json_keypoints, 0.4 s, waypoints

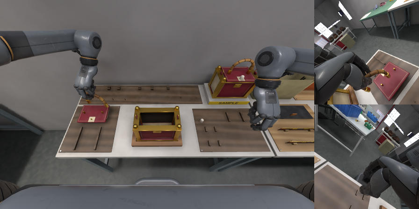R 357 -371 969, 0 0 -100, -100 0 0, 32, tips 16 23 124, 26 71 124, 6 71 125, -13 40 66. L 502 305 949, -1 1 -100, 96 -28 -1, 8, tips 17 -34 123, 25 -58 124, 6 -58 124, -14 -43 57. Base. Head 0 55. Camera 122 0 1405, 57 0 -82, 0 -100 0
{"right": {"points": [357.0, -371.3, 1089.1, 382.6, -370.9, 969.1, 330.7, -371.1, 969.2], "thumb": [16.4, 22.6, 123.6], "index": [25.7, 70.9, 124.3], "middle": [5.6, 71.2, 124.9], "ring": [-13.1, 40.5, 66.5]}, "left": {"points": [503.1, 303.3, 1069.2, 515.7, 301.1, 949.0, 488.7, 308.9, 949.4], "thumb": [16.7, -33.7, 123.0], "index": [24.5, -58.4, 124.5], "middle": [5.6, -58.1, 124.1], "ring": [-13.5, -42.7, 56.5]}, "base": [0.0, 0.0, 0.000], "head": [-0.001, 0.960]}

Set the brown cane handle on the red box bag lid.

{"right": {"points": [356.9, -371.7, 1088.9, 382.5, -371.4, 968.9, 330.7, -371.6, 969.0], "thumb": [16.0, 22.5, 123.6], "index": [25.6, 71.4, 124.3], "middle": [5.6, 71.6, 124.8], "ring": [-13.3, 40.7, 66.4]}, "left": {"points": [493.8, 347.9, 1046.3, 502.1, 349.8, 926.2, 482.1, 350.3, 926.5], "thumb": [17.7, -43.8, 120.0], "index": [24.5, -52.3, 122.4], "middle": [5.6, -52.3, 121.1], "ring": [-13.4, -42.7, 56.4]}, "head": [0.001, 0.960]}
